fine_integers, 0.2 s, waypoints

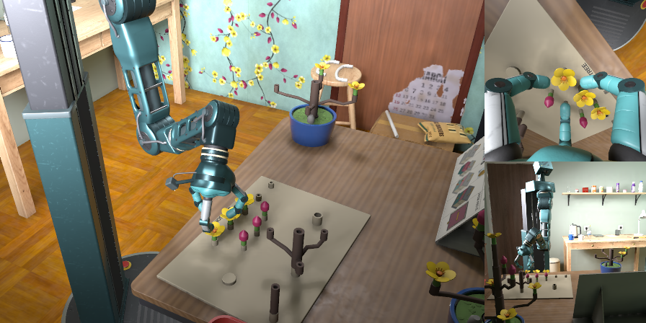R 256 -274 83, 0 1 -100, 33 94 1, 53, tips 0 -35 140, 30 17 140, -30 17 140. Base. Camera 248 -1156 824, 7 83 -55, 100 -8 0
25650,-27377,8330,5239,30971,118,5272,0,-3478,14024,2979,1720,13972,-3014,1740,13980,0,0,0

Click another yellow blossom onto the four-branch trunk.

25541,-27485,7722,5507,30916,-18,5275,0,-3484,14023,2982,1771,13982,-3043,1749,13990,3,0,-4
